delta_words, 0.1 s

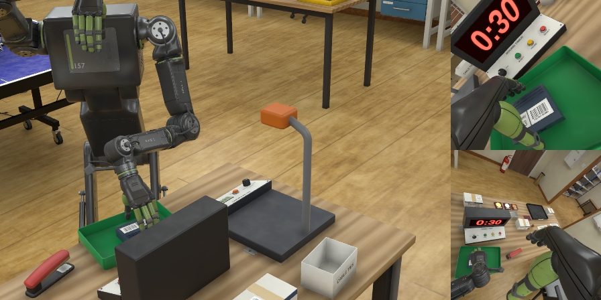R -346 438 1544, 0 100 0, 4 0 -100, 96, tips 15 -12 123, 21 106 124, 4 106 125, -13 107 122, -28 104 102. L -291 955 1462, -1 100 -1, -56 0 83, 96, tips 16 11 123, 21 -104 125, 4 -106 125, -13 -107 122, -27 -99 105. Camera 1748, -2 45 90, 100 4 0

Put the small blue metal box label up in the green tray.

R right 0 L right 7 up 37 away 11t500501499i500499500m500499500r500500500l499495498
